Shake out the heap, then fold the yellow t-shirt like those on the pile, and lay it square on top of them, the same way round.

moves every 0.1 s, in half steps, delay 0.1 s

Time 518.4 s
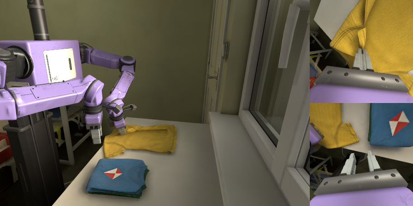C519 R447593415498599517515517403036e390534345 L462617470509590543535538414003e464536524

L500500500500500500515
hold
hold
hold
hold
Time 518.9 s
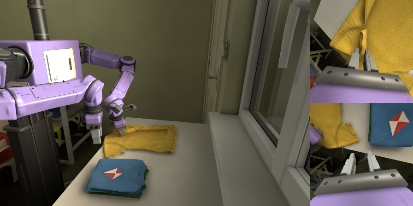C519 R447593415497599517515517403036e390534345 L462617470509590543535538414018e464536524

hold
L499498497
L499488486
L501474475497502501500
L509446473490506506500
L520424482479510508500e510468541
L531414495472514511500e511472574
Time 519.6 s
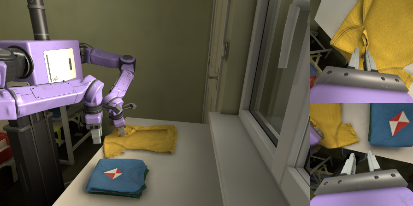C519 R447593414497599517515517403036e390534345 L463612467509591541533536413018e465532525

L538418506467516513500
L545444515471516510500
L550468521478516506500
L556488527485516502500
L557498529490514501500
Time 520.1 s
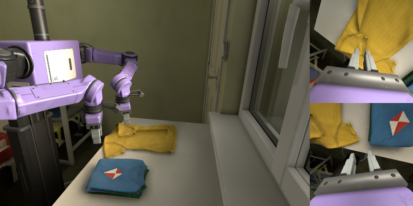C519 R447593415498599517515517403036e390534345 L471599469506597522522520404018e466531540

L544502524493510500500e493516540
hold
L510500506
hold
hold
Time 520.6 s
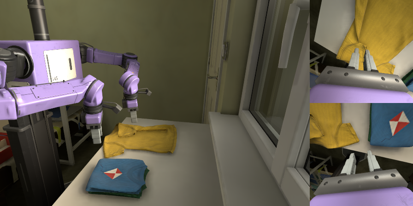C519 R447593415498599517515517403036e390534345 L477599472506598517516516403018e465533545

hold
L523502516497506501518
L547502530493510500500
L568504545490512501500
L579506554487514502500e482518561
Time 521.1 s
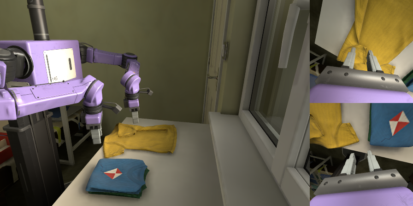C519 R447593414498599517515517403036e390534345 L481600475507599515513514402036e464533550

L585508560488514500500e481522556
L591510566488514500500
L597512572488514500500
L603514578488516500500
L606518584488516500500e483514536
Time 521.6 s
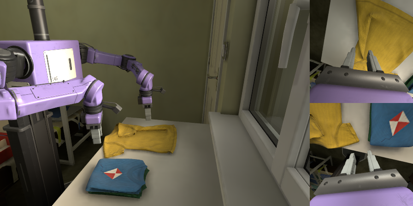C519 R447593415498599517515517403036e390534345 L497601486507600507505507400036e461536558

L609520586489516498500e483518529
L597520579491512499500
L579516563494510499500
L550510541496506500500
hold
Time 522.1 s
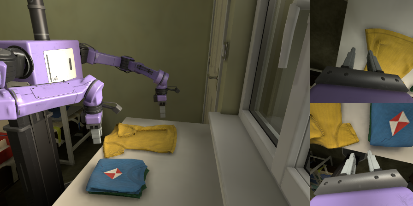C519 R447593415498599517515517403036e390534345 L518605502506600499494500400036e458539564

hold
L503500502
hold
hold
hold
L496500500 B501500500
